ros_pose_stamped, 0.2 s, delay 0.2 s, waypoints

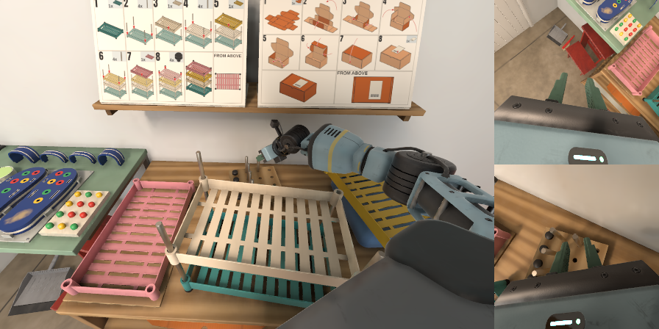R 706 -386 129, 66 13 -74, 19 -98 0, 28. L 368 493 334, 61 5 -79, 8 -100 0, 35. Base. Head -27 40. Camera 160 -39 629, 68 -35 -64, -45 -89 0
right_pose: {position: {x: 0.7059, y: -0.3860, z: 0.1286}, orientation: {x: -0.928, y: -0.089, z: -0.359, w: 0.035}}
right_gripper: {position: 0.0278}
left_pose: {position: {x: 0.3676, y: 0.4935, z: 0.3339}, orientation: {x: -0.947, y: -0.037, z: -0.320, w: 0.011}}
left_gripper: {position: 0.0351}
base: {forward: 0.0000, left: 0.0000, turn_left: 0.000}
head: {pan: -0.471, tilt: 0.699}

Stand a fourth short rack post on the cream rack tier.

right_pose: {position: {x: 0.7336, y: -0.3799, z: 0.0966}, orientation: {x: -0.927, y: -0.089, z: -0.363, w: 0.036}}
left_pose: {position: {x: 0.3676, y: 0.4935, z: 0.3339}, orientation: {x: -0.945, y: -0.038, z: -0.325, w: 0.010}}
base: {forward: 0.0000, left: -0.0004, turn_left: 0.000}
head: {pan: -0.469, tilt: 0.701}
